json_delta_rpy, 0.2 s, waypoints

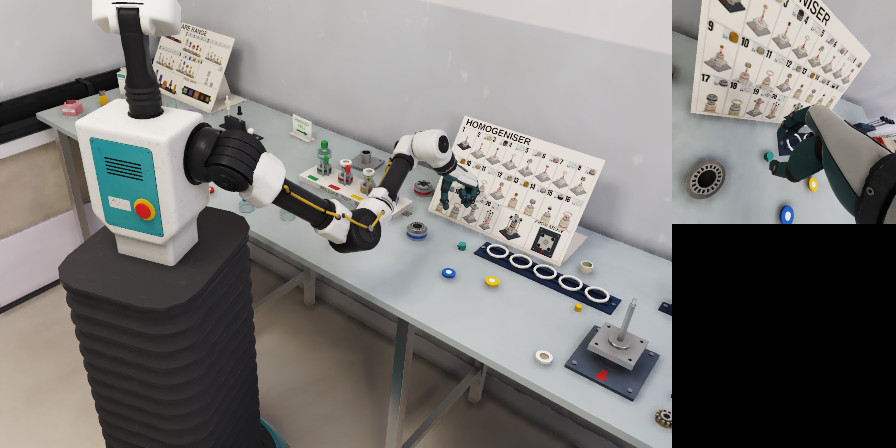R 523 -561 132, 0 0 -100, 65 -76 0, 42, tips 15 18 125, 24 75 126, 6 76 125, -10 41 66, -22 40 59. Base. Camera -967 -738 1017, 79 27 -55, 34 -94 2

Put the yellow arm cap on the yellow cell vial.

{"arm": {"position": {"x": -0.1, "y": -0.5, "z": -0.2}, "grip": 0.45, "thumb": {"thumb_x": -0.1, "thumb_y": 0.1, "thumb_z": 0.0}, "index": {"index_x": 0.0, "index_y": -0.1, "index_z": 0.0}, "middle": {"middle_x": 0.0, "middle_y": 0.1, "middle_z": 0.0}, "ring": {"ring_x": 0.0, "ring_y": 0.0, "ring_z": -0.7}, "little": {"little_x": 0.1, "little_y": 0.0, "little_z": 0.1}}, "base": {"forward": -7.8, "left": -38.6, "turn_left": -0.1}}
